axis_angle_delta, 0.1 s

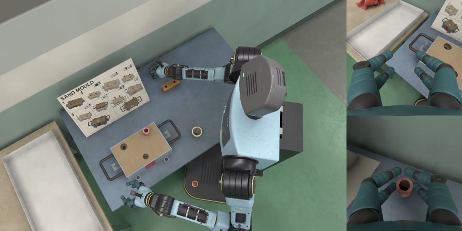R 514 -427 914, 75 -34 -57, -41 -91 0, 4, tips 19 -12 128, 19 8 126, -19 24 130, -19 -23 131. L 476 300 1083, 77 -14 -62, -17 -99 0, 42, tips 19 29 131, 19 -29 131, -19 -29 131, -19 29 131. Base. Camera 267 363 2324, 5 -34 -94, -99 -15 0

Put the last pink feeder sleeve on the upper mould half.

right position: 0.0 0.0 0.0; gripper: 2.8; thumb: 0.0 -1.0 0.3; index: 0.0 1.4 0.5; middle: 0.0 -0.2 0.1; ring: 0.0 0.1 0.1
left index: 0.0 0.0 0.0; middle: 0.0 0.0 0.0; ring: 0.0 0.0 0.0
base: 0.0 0.0 0.0
